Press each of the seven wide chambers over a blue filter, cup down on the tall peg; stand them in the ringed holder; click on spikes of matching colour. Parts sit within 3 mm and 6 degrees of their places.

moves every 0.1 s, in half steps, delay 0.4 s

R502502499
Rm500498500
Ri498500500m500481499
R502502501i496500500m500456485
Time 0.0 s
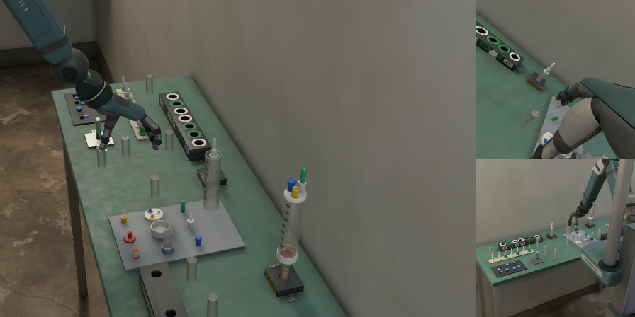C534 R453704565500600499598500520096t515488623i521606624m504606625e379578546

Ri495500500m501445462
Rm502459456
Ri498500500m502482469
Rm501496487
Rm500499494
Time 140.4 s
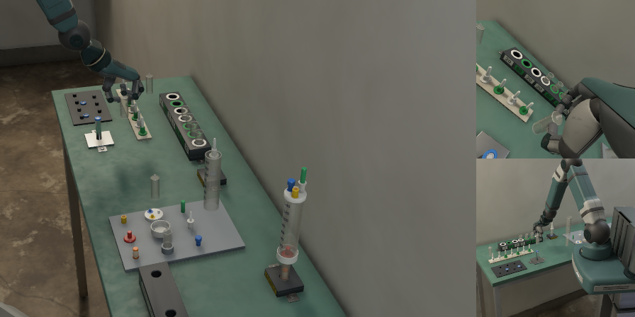C534 R438712626500600500594500534007t517531607i518562608m507544564e372583598

hold
R501502502
Rt501506497i502492496
R502508501502502499500t501510495i502488494m500500501
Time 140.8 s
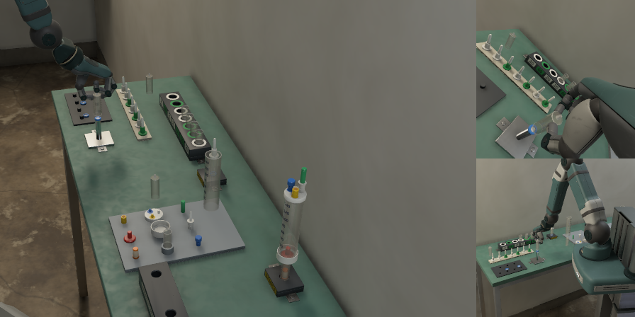C534 R423713628500600500592500539008t517531607i518562608m507545563e366580600

R502516501t502513494i503486492
R502520499502502499500t501514493i503484491
R502522501m500500499
R502526499
R500534500
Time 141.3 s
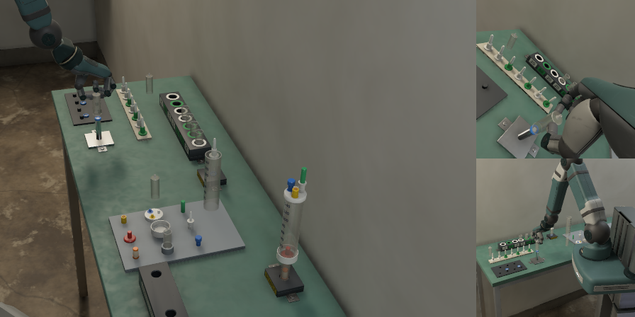C534 R423713629500600501592500539008t518531607i518562608m507545563e367580600

R500546500
R500554500
R500550500
R502540499t502511495i499487493
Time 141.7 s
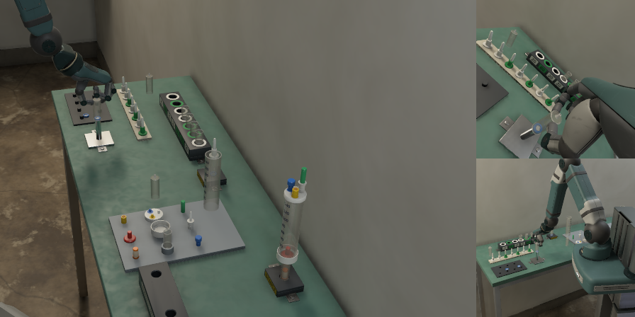C534 R423718629500600501592499538008t518531607i522561608m507545563e370583602

R502522499t500504498i499496498
Rt500499500i501501500
R501502502t500497500i501503500
Rt499494500i501505500
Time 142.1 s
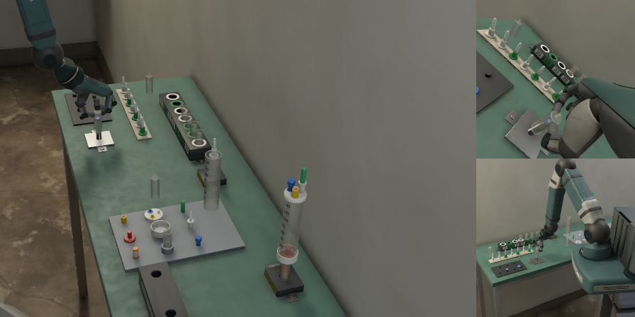C534 R423726629500600501592499538007t517531607i522561609m507545563e377590604

Rt499494500i498507499m500499505
Rt500497500i498504500m500499506
Ri497502499m500500506
R500500500t500501500m500500506
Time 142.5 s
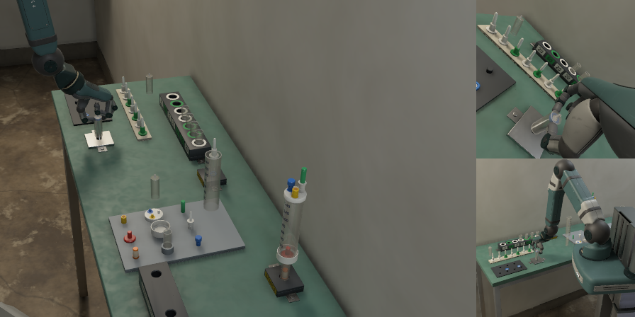C534 R423730629500600501592499538010t517530607i522563609m507545563e378592605

R500486500498498501500i498499499m500500506
R498474501
R498478501498498501500
Ri499500500
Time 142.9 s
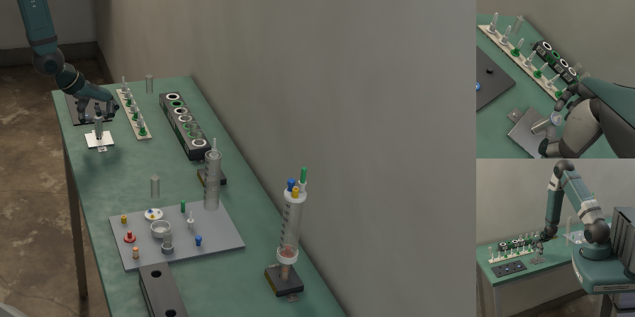C534 R423730629500600501592499538017t517525607i520569608m507544568e378592605

hold
Rt501505499i500495500
R502502501
hold
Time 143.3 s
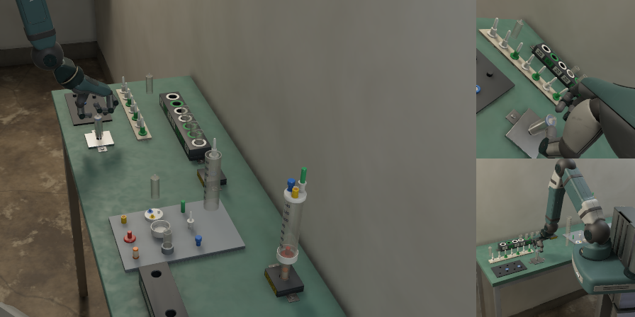C534 R423726629500600501592500539016t517525607i518568607m507544574e376589604

Rt500502500i500495500
hold
Rt500502500i500497500
Rt500503500
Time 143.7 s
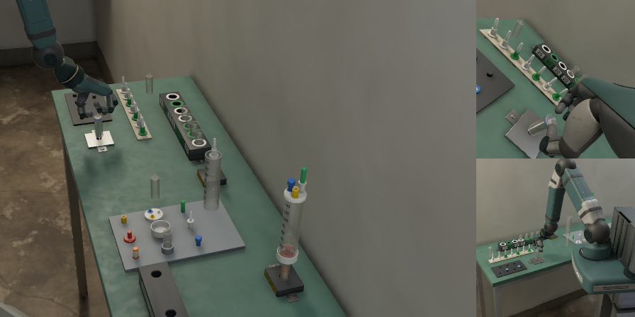C534 R423726629500600500592500540012t517528606i517566608m507544574e376589604

Rt500503500
Rt500500499i500498499
Rt501504497i501493497m500500498
Rt500501500i500499500m499500500
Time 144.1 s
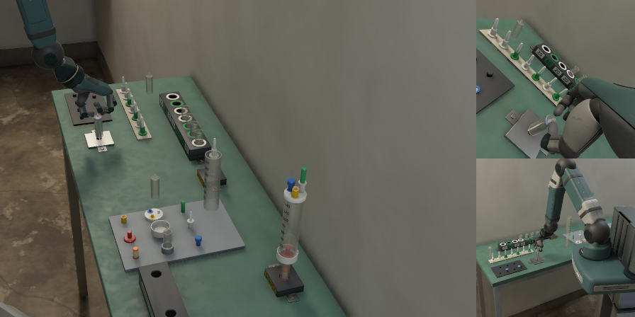C534 R423726629500600500592500540006t517531606i518560608m507544574e376589604

R500510500t501506498i501495498m500500498
R500516500t499499502i499504502m500500501
R500520500t500499501
R500520500
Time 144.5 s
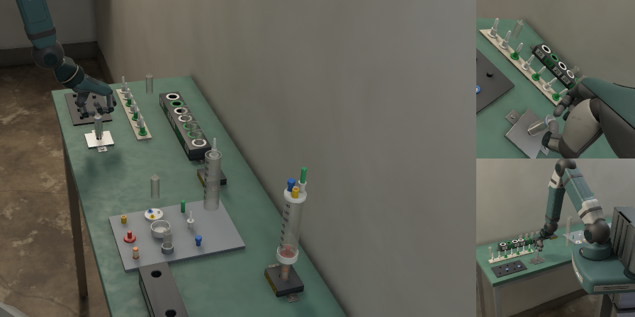C534 R423726629500600500592500540002t518534605i519557607m507544574e376589604

R498524499t500497502
R498530499i499504503
Rt500496504i499504504
Rt500495505i499504505
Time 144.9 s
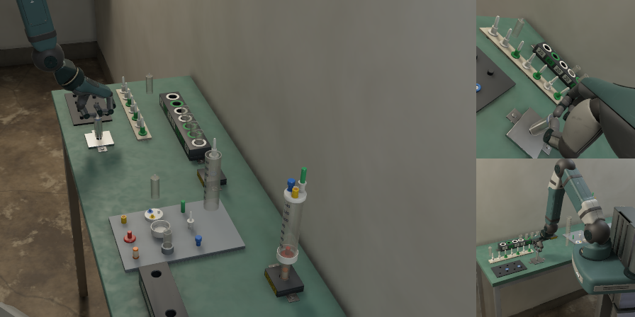C534 R423727629500600500592500540000t518537605i519556606m506544573e377590605

Rt500498503i499502503
Rt500503501i500499501m500500498
R500524500t500504500i500497501
R502508499t500500502i499501502
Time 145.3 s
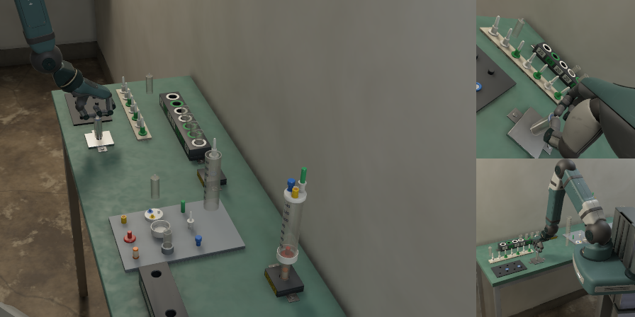C534 R422728629501600501592499540000t518537603i519557604m506544574e378591605

R502492501501504504500t500492505i498509504m500500501
R504488501514520505500t500487503i498514503m500500502
R502488499528538505500t499488502
R499492496539552506500t499491501
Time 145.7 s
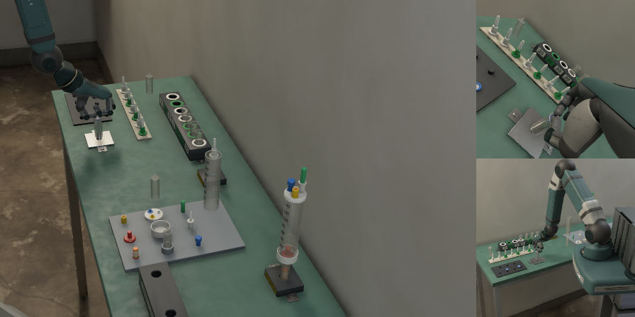C534 R422728629501600501592499539000t517539602i519556603m507544572e378592605

R497494497547556504500t500496500
R499500498550556501500
R499506498553552496500
R502512499558548492500
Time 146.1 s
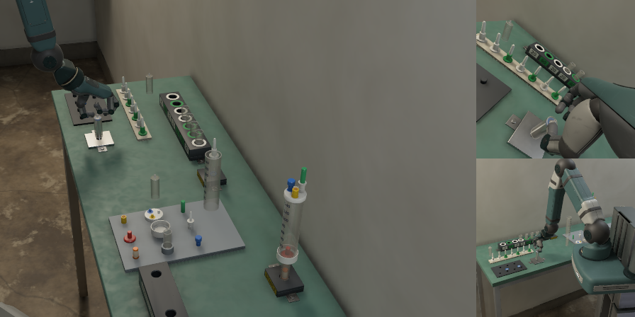C534 R423727629499600507595499531011t517530606i517566607m507544574e376590604

R502516499559544488500
R500526500558536486500
R498538499553528483500
R498554499538518487500t500502500i500498500m500500499
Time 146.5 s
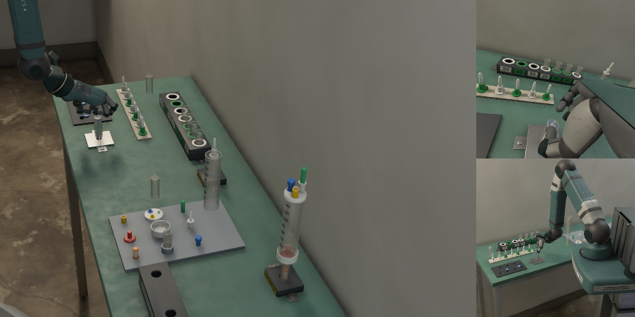C534 R422725630506592540600497491018t517524606i517570607m507544574e380593604

R499562498521510492500t499500500i500500501m499500500
R501554498t500502500i500498500m500500499
R501540498t500504500i500496500m500500501
R500522500500500500500t501504500i501495500
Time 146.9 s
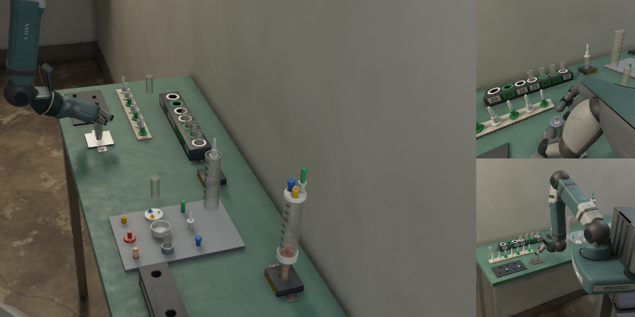C534 R423729631531564570592499460018t517524606i517570607m507544574e390610608

R500510500t501503500i501495500
Rt500502500i500495500
Rt500502500i500495500
Rt500498500i500499500
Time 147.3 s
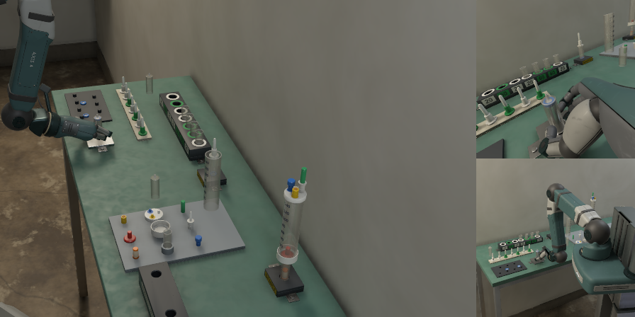C534 R423739631536556574590500456015t517526606i517568608m506544573e395626610

Rt500501499i500498498m500500498
Rm500500497
Rt500504499i500496499m500500497
Rm500500497
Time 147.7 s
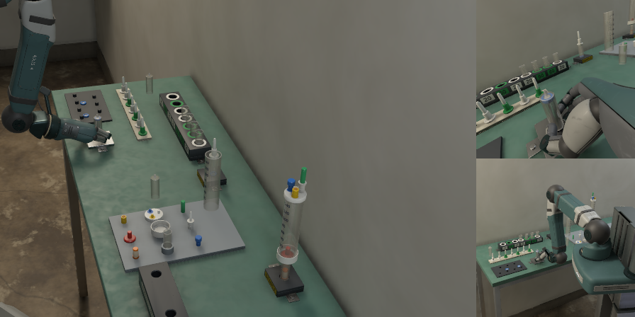C534 R423740631536556575590500456009t517529607i518562608m506544574e395627610

Rt500503499m500500497
Ri501496498m500500497
Rm500500497
R500500500m500500497
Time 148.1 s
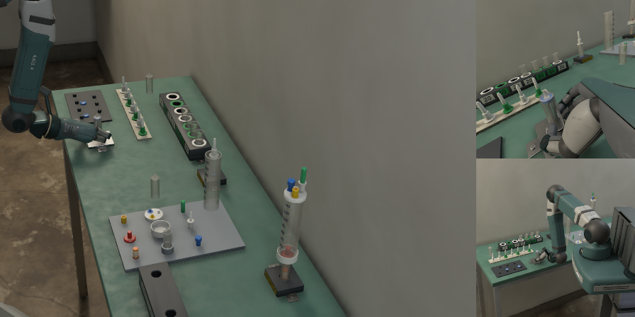C534 R423740631536556574590500456009t517529606i518562607m506544572e395627610

R502488501
R502474501m500501498
R500458500
R500446500
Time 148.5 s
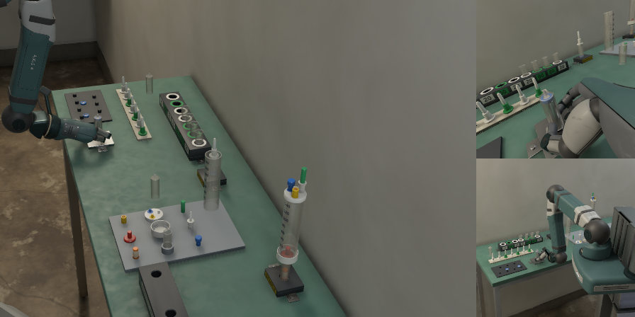C534 R423740631536556574590500456008t518530607i518562608m506544568e395627610

R500448500
R500458500
R498474492500502500500
R494488485
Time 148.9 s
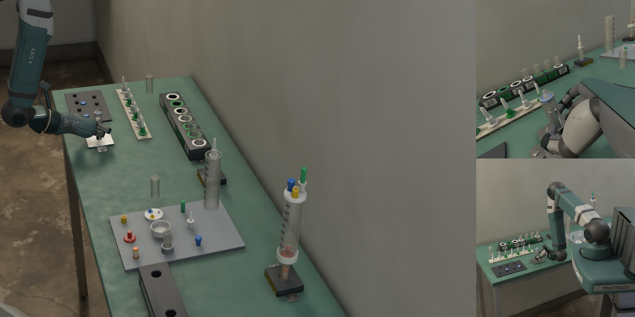C534 R423734631536556574590500456008t518530607i518562608m506545565e394621609

R490500480500504500500
R490508480500504500500
R494514487
R499518498
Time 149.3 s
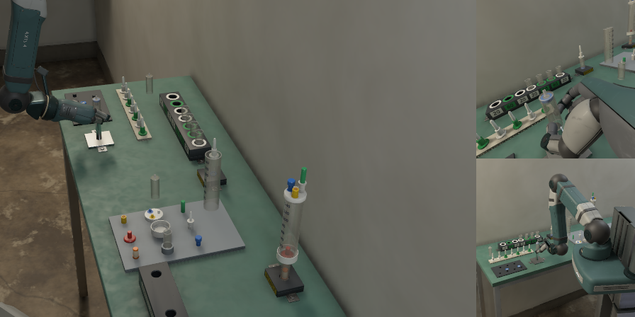C534 R423725630537556574590500455008t518530607i518562608m506545565e391611607

R507512510500498500500
R512504522500496500500
R516498529500494500500
R514498529
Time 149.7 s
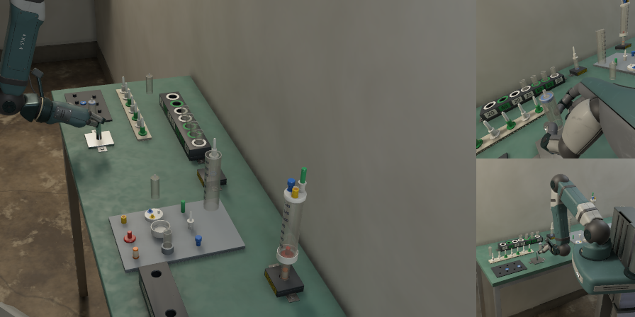C534 R421726626539556573588500453008t518530607i518562608m506545565e392613606

R514502527500496500500
R513504523500496500500
R509508518
R505510511500498500500
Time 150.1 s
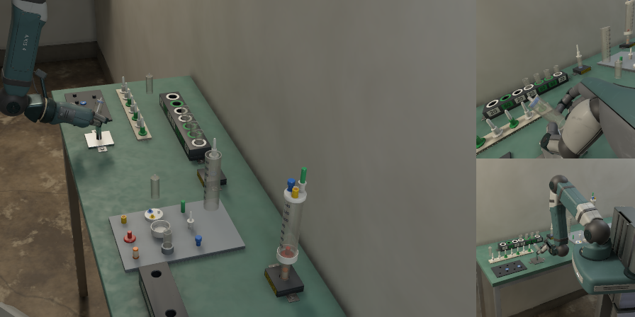C534 R423727629537556574589500455008t518531606i518562607m506545565e391613607

R504510507
R504508505
R504496507
R504488507
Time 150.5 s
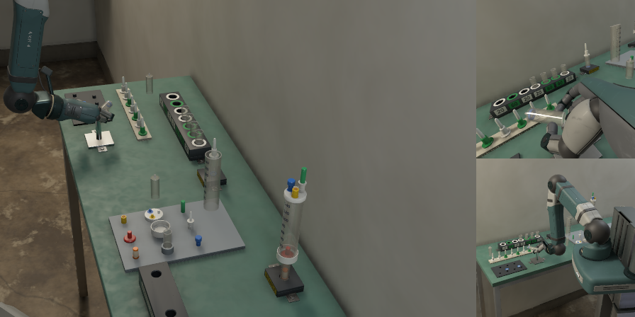C534 R425727634535556575591500458008t518531606i518562607m506545565e390613610

R502488506500500500500
R501496502
R501500502500500500500
hold
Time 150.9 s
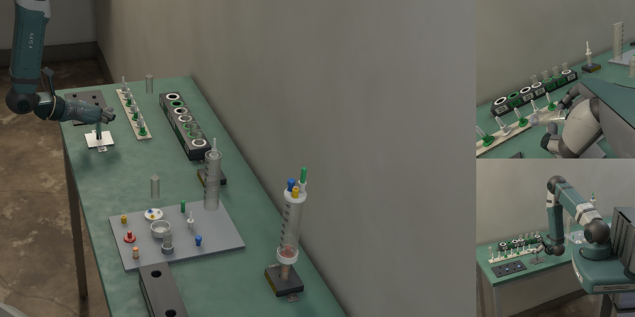C534 R426728635534556576591500459008t518531606i518562608m506545565e390613610

R505500503498498499500
R522492511486492494500
R543486519470484490500
R557484528455474486500
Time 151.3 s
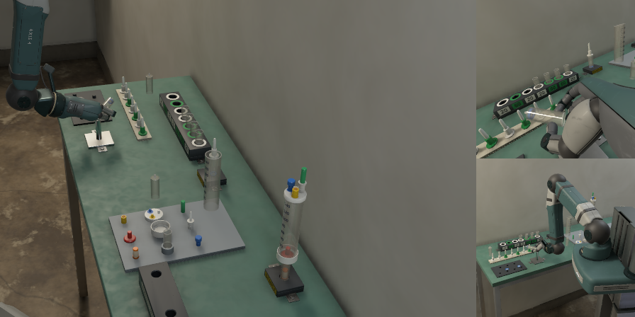C534 R426726636534556576591500459008t518531606i518562608m506545565e389612610

R565484532443468481500
R565486534440464477500
R560490531440462477500
R556492530440462477500
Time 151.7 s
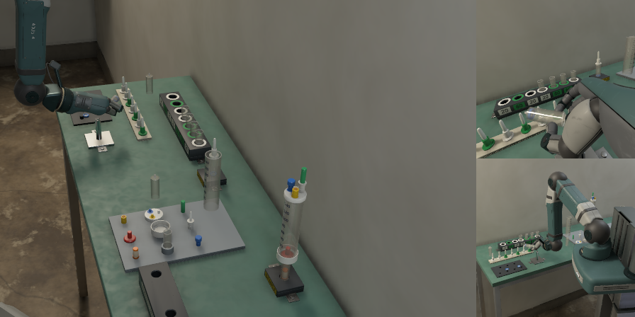C534 R430724638532562571593493464008t518531606i518562608m506545565e388609610

R554494529440460477500
R554496531440460477500
R552498531442460477500
R550498530442458477500
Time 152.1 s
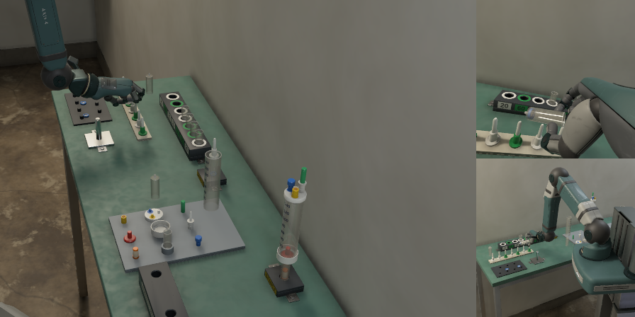C534 R444722644529585544595468501008t518531606i518562608m506545565e385603609

R550500530442458477500
R552502529444458476500
R554506531444458476500
R559506533443458474500
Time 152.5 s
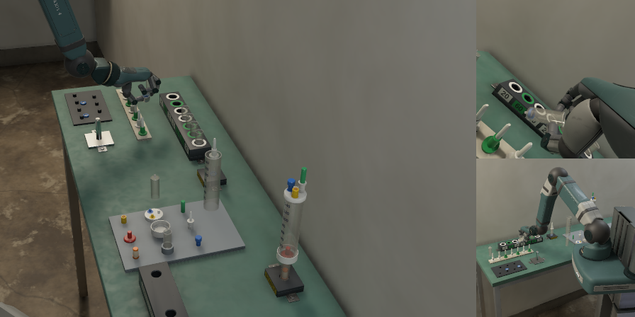C534 R454721649534592518585462537008t518531606i518562608m506545565e384602611

R561508533446458476500
R556510528455466479500
R544510523467474484500
R525508514483486492500
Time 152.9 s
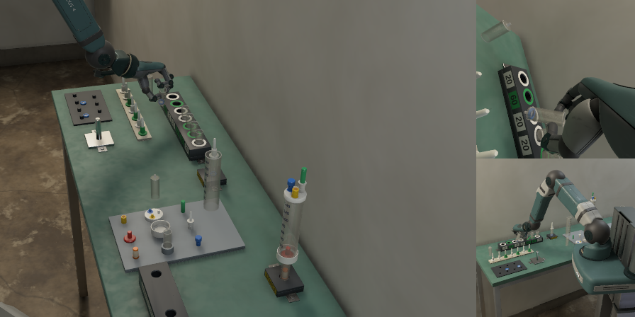C534 R467721654550586490558476578008t518531606i518562608m506545565e385606613

hold
R501500502499500498500
hold
R500502500500500500500
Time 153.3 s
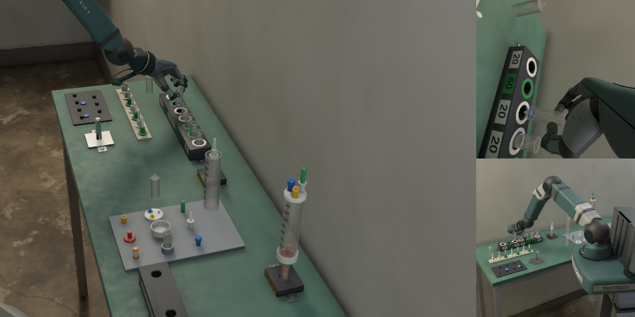C534 R477722659563575479538494592008t518531606i518562608m506545565e388614616

hold
R500508500499500498500
R500516500500498494500
R500520500
R500522500
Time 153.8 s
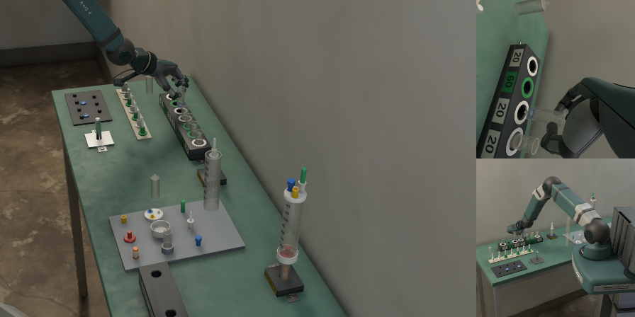C534 R478723660565573479536495593008t518531606i518562608m506545565e388615616

R502522501
R500524500
R500528500
R500530500
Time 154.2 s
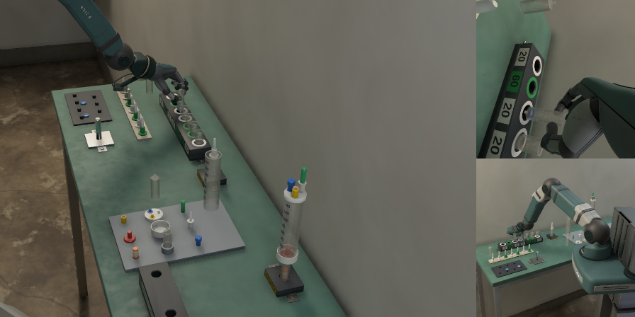C534 R478725659567571479535494594008t518531606i518562608m506545565e389616617

R501522502
hold
hold
hold
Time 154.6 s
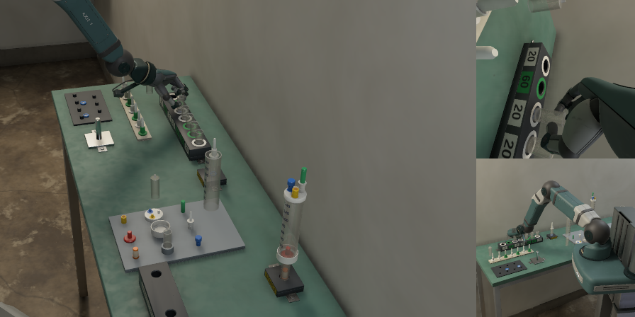C534 R478730659567571479535494594008t518531606i518562608m506545565e390620617

Rt500501499i500498499
Rt501500500i500499500
Rt500498500i500502500
Rt500495501i500504500
Rt499495501i500504499
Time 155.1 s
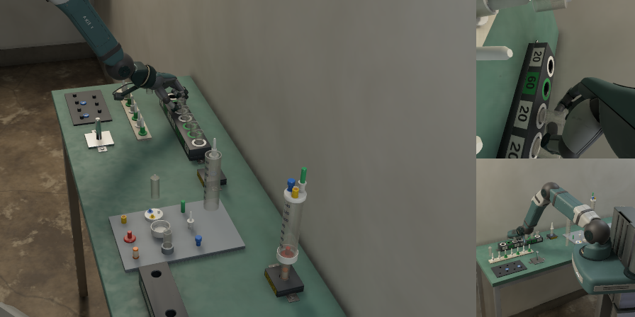C534 R478732660567571480535494594008t518531606i518562608m506545565e390622618

Rt499497500i499504500m500500501
Rm500499505
Rm500500506
R500490500m500500506
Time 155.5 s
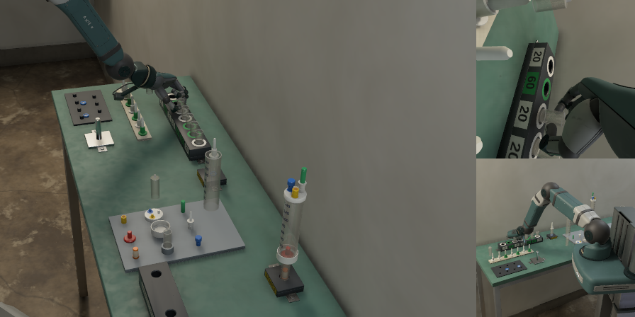C534 R478732660567571480535494594013t518527607i518565608m506545565e390622618

R500468500m500500504
R490458503t500501500i500499500m500499503
R472468506501500504500
R447482512505500509500
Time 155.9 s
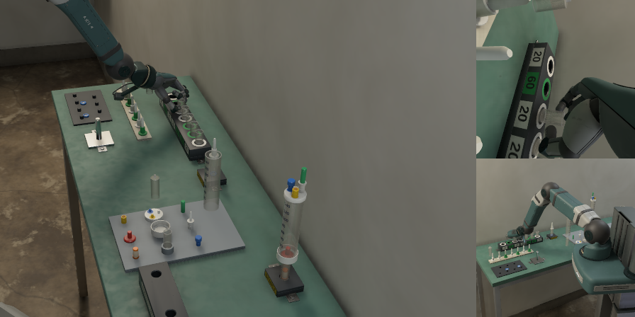C534 R478732660567571479535494594016t517525607i517568608m506544570e390622618

R422492519508502514500
R403500523510502520500
R395506525511504524500
R397508524511506526500
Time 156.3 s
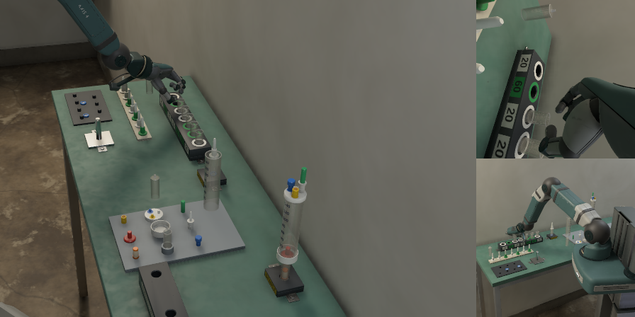C534 R474725660566573480535494594015t517526607i517567608m506543574e388615617

R397512526512508528500
R395516527510508528500
R395520527510508528500
R397522526507508527500
